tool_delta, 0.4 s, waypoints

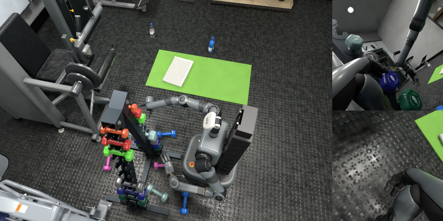R -238 2016 1154, 3 82 -57, -5 57 82, 53, tips 17 12 123, 27 81 125, 6 81 124, -13 41 66. L -63 1877 635, -30 62 72, 22 78 -59, 96, tips 17 13 122, 29 -106 123, 6 -107 125, -18 -107 121. Base. Camera 2234, -3 86 51, 100 4 0

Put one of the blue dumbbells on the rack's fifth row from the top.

R465511510507491509501t500500500i500500500m500500500r500500500 L500500500 B500500500
